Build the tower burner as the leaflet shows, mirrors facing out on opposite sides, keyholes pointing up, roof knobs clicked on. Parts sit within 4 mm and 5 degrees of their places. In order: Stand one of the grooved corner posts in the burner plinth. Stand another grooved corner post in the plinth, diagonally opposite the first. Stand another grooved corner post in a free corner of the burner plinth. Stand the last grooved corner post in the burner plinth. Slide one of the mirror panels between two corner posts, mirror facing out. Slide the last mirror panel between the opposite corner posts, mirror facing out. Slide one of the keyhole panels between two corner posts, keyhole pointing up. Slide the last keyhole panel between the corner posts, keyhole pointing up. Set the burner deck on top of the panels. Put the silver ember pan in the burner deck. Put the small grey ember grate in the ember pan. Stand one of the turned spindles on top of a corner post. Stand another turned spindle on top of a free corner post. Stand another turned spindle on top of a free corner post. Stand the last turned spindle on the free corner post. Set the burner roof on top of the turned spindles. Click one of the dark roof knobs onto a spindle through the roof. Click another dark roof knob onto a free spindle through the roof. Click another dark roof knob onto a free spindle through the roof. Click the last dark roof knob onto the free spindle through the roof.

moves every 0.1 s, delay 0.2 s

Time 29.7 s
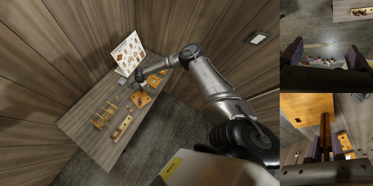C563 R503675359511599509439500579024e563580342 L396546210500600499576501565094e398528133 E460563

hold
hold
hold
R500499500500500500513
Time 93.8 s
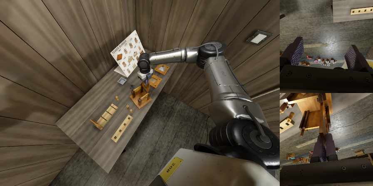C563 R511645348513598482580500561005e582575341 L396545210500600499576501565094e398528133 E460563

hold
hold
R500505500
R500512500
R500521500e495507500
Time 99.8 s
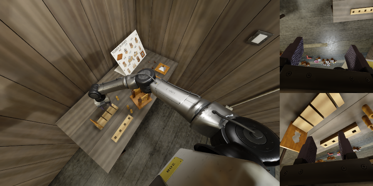C563 R435669309510598481589500545050e508597319 L396545209500600499576501565094e398528133 E460563

B507472560
R499499501 B506468567
B505466572
B503466573
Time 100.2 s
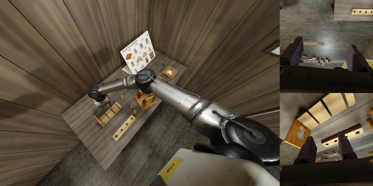C563 R433676310510598481588500547050e506603321 L396551210500600500575500567094e400534133 E460563

B501467571
B499469565
B498473556
B498479545
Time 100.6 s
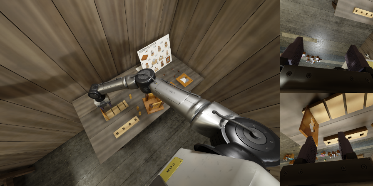C563 R439671310511598481588500548050e511598322 L402546210500600500574500567094e407529134 E460563

B498486532
B498493517
hold
hold
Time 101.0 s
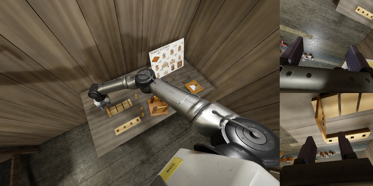C563 R431671310510598481589500545050e503599319 L392547210500600500576500565094e394530133 E460563

hold
hold
hold
R499505499500499500487
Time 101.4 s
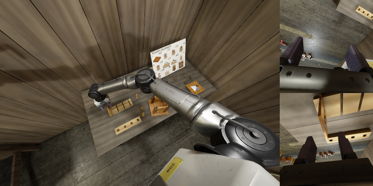C563 R431671310510598481590500545050e504599319 L391547211500600499576501564094e393529134 E460563

R498511498500498500474
R499520497
R499525498500499500500
R500521499
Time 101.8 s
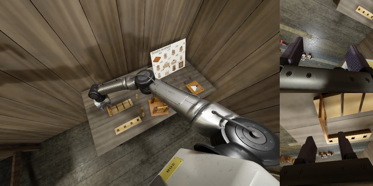C563 R431673310510598481589500546050e503600318 L391547211500600499576501564094e393529134 E460563

R500514500
hold
R500502500
hold
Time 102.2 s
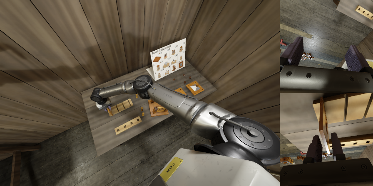C563 R431682309510598481588500547024e501605314 L391547211500600499576501564094e393529135 E460563

R500500500500500500476
hold
hold
hold
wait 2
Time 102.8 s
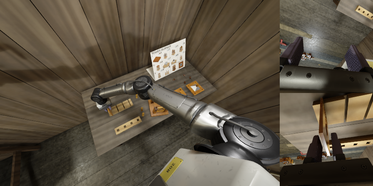C563 R431682309510598481588500547019e501605313 L391547211500600499576501564094e393529135 E460563

hold
hold
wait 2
R500493500
R500485500
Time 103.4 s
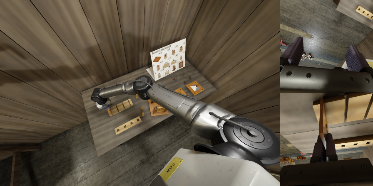C563 R431682309510598481588500547005e501605313 L391547211500600499576501564094e393529135 E460563

R502474501
R506467501e511480519
R516462502500502500500e521476527
R527461503500503500500e531476532
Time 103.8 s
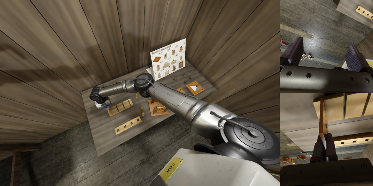C563 R431676309510598481589500547005e503602317 L391547211500600499576501564094e393529135 E460563

R538464504499505499500
R544469504499505499500
R547475503499505500500
R549479504499506500500
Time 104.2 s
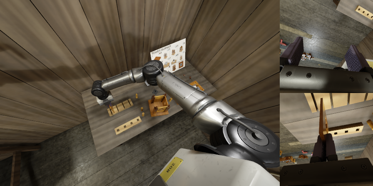C563 R442660310509598481591500543005e515592330 L391547211500600500576500564094e393530134 E460563

R551481504499506499500e550485519
R551482505500506499500
R551483505500506499500
R551483504499505499500
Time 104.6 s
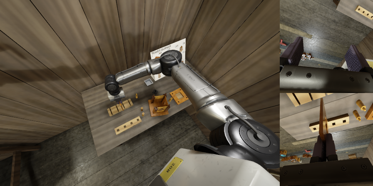C563 R463650312507598480594500535005e537586339 L391547211500600500576500564094e393529135 E460563

R551483504499505500500
R551483505500506500500
R551483505500506499500
R551483505500505499500e555486494
